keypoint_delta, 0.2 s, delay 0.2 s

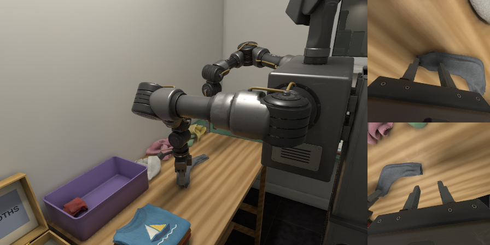R 124 499 1148, 0 100 0, 69 1 73, 45. L -32 626 903, 1 100 7, 6 -7 100, 48. Base. Camera 662, -2 37 93, 100 4 0

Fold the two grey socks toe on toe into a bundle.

R501501500 L502521498498500501498500501 B500500500
